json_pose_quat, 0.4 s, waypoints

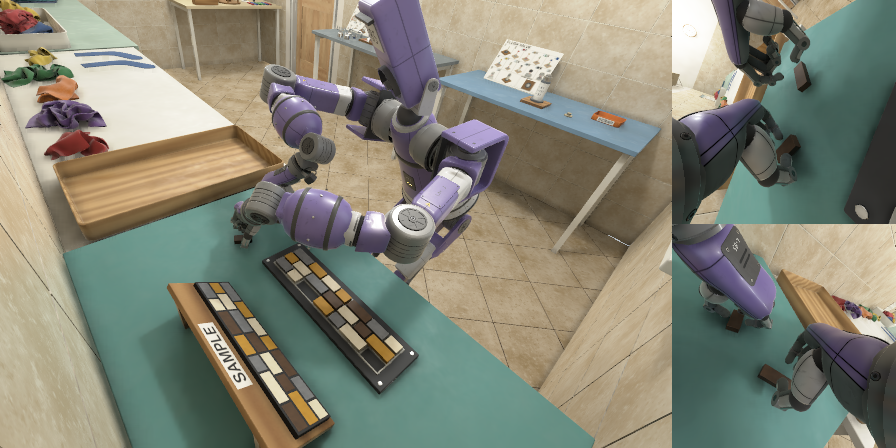R 497 -63 29, 0 0 -100, 78 -63 0, 15, tips 17 26 106, 17 68 107, 7 44 74, -10 40 66. L 615 -11 9, 35 -13 -93, 34 94 0, 14, tips 17 -26 106, 17 -68 108, 6 -43 74, -10 -41 66. Base. Camera 805 610 605, -47 -60 -64, -83 54 10
{"right": {"position": [0.497, -0.063, 0.029], "rotation": [0.002, 0.903, 0.430, -0.001], "gripper": 0.015, "thumb": [0.017, 0.026, 0.106], "index": [0.017, 0.068, 0.107], "middle": [0.007, 0.044, 0.074], "ring": [-0.010, 0.040, 0.066]}, "left": {"position": [0.615, -0.011, 0.009], "rotation": [0.189, 0.167, 0.967, -0.032], "gripper": 0.014, "thumb": [0.017, -0.026, 0.106], "index": [0.017, -0.068, 0.108], "middle": [0.006, -0.043, 0.074], "ring": [-0.010, -0.041, 0.066]}, "base": [0.000, 0.000, 0.000]}

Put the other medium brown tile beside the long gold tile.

{"right": {"gripper": 0.016, "ring": [-0.010, 0.040, 0.065]}, "left": {"position": [0.615, -0.011, 0.004], "gripper": 0.012, "thumb": [0.017, -0.028, 0.106], "index": [0.017, -0.065, 0.108]}}
